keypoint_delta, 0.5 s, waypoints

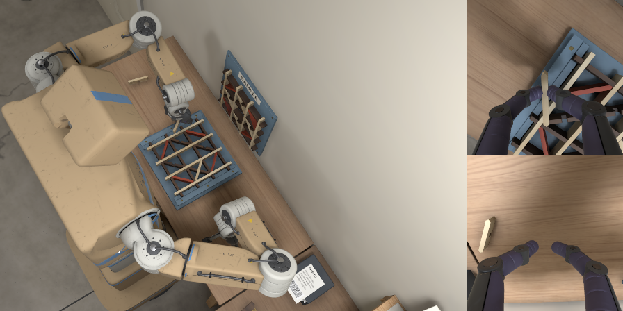R 145 1513 302, 11 99 3, -42 2 91, 16, tips 0 -17 146, 0 16 147. L -37 1509 717, 3 98 20, 94 4 -35, 1, tips 0 9 145, 0 -9 146. Base. Camera 2444, 10 93 36, 99 -10 0

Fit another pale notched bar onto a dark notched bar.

R535515419500499492524498498i500500500 L513508440491498510498498502t500480489i500530482 B500500500
